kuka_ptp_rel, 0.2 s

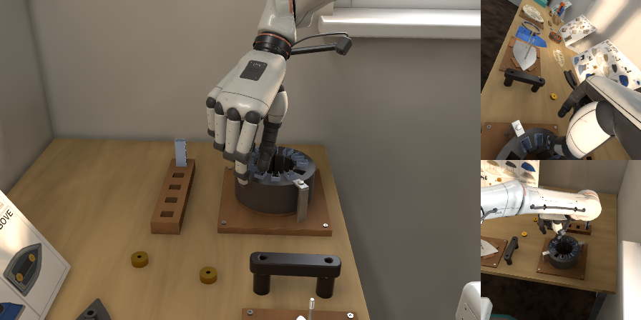R joints 54 25 94 10 95 -151, 465 -333 112, 3 6 -100, 58 81 7, 24, tips 21 35 176, 21 99 178, 9 62 105, -14 57 94, -30 56 84. Torso joints 418. Base. Camera 551 370 518, -8 -87 -48, -100 8 1

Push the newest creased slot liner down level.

PTP_REL {A1 -0.01, A2 -0.33, A3 -0.24, A4 -0.30, A5 0.57, A6 0.13}
GRIP(24.4)
